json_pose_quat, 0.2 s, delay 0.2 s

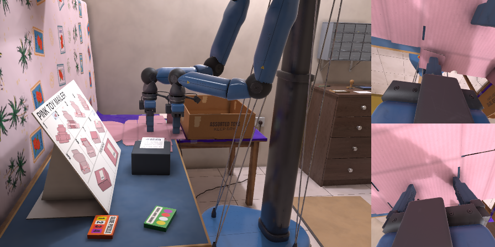R 502 -93 24, 0 0 -100, -2 -100 0, 94. L 399 23 36, 0 1 -100, -3 -100 -1, 0. Base. Camera 593 1256 467, -18 -94 -30, -98 18 3
{"right": {"position": [0.502, -0.093, 0.024], "rotation": [0.000, 1.000, -0.012, 0.001], "gripper": 0.094}, "left": {"position": [0.399, 0.023, 0.036], "rotation": [0.003, -1.000, 0.014, -0.001], "gripper": 0.000}, "base": [0.000, 0.000, 0.000]}

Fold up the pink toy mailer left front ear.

{"right": {"position": [0.502, -0.093, 0.015], "rotation": [0.000, 1.000, -0.013, 0.001]}, "left": {"position": [0.403, 0.042, 0.056], "rotation": [0.000, -1.000, 0.014, 0.000]}}
